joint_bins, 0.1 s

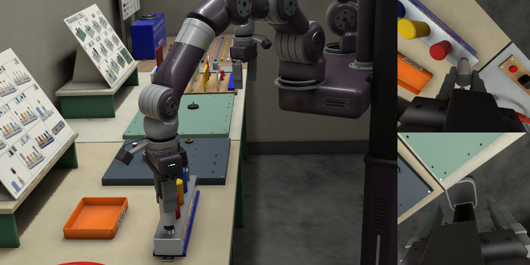R joints -20 9 34 111 0 26 20, 351 -79 155, 0 0 -100, 0 -100 0, 94. L joints 77 45 25 63 4 48 154, 177 664 103, 4 -4 -100, -80 59 -5, 32. Torso joints 806. Base. Camera -443 1526 648, 49 -80 -35, -86 -50 -6

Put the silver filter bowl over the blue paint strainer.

128 128 128 128 128 128 128 255 128 128 128 128 128 128 128 0 128 128 128 128
